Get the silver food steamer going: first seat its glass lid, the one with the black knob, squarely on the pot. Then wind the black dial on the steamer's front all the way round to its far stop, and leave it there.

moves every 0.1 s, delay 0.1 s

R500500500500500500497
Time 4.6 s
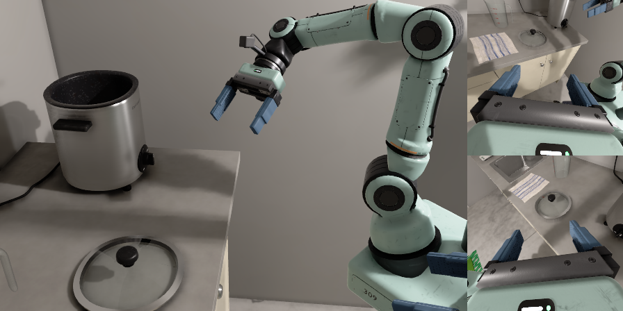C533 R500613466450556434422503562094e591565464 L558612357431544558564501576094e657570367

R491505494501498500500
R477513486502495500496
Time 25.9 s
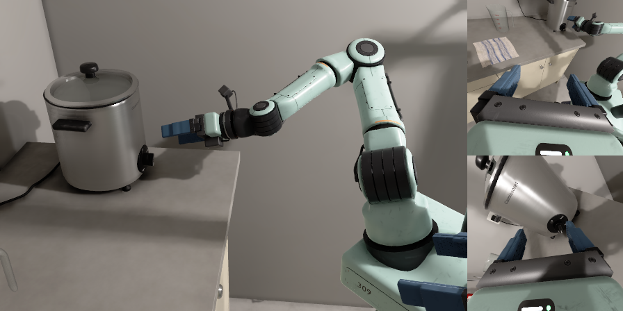C533 R462638499405528516530562572081e579603528 L558604357431544558565501576094e656560368

hold
hold
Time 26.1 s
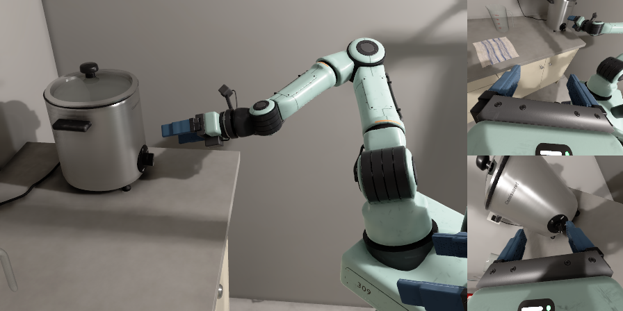C533 R462637498405528516530562572081e579603528 L558604357431544558565501576094e656560368

hold
hold
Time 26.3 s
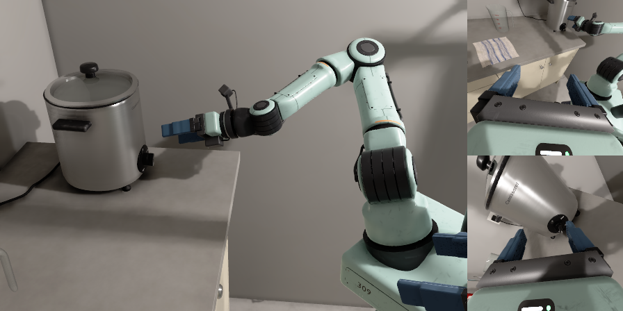C533 R462637498405527516530562572081e579603528 L558603357431544558565501576094e656560368

hold
hold
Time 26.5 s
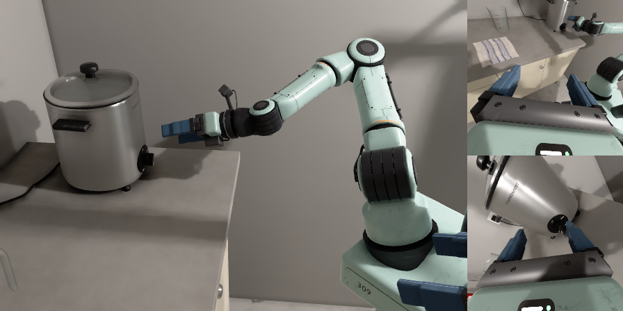C533 R462637498405527516530562572081e579603528 L558603357431544558565501576094e656560368

hold
hold
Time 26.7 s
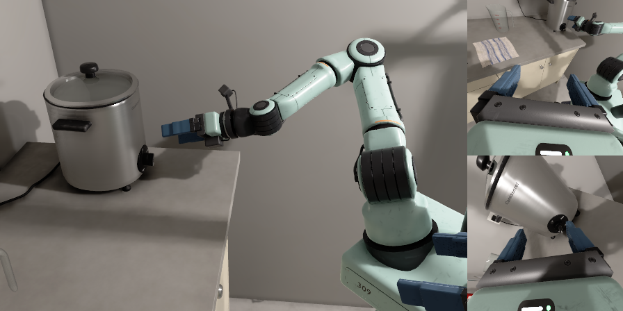C533 R462637498405527516530562572081e579603528 L558603357431544558565501576094e656560368

done
